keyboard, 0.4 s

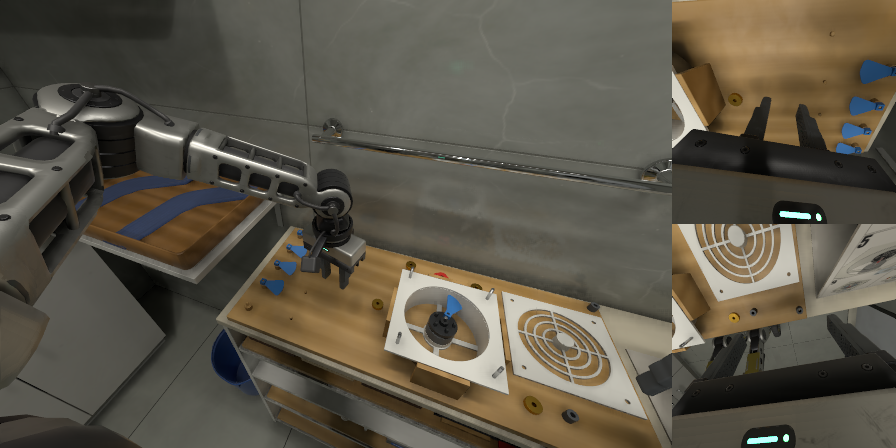R 446 353 100, 0 100 0, 94 0 -35, 110. L -2 423 343, 3 100 3, -80 0 60, 35. Base. Camera 1323, 0 63 77, 100 0 0

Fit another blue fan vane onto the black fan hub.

L> a53 f8 w13 i1 q44
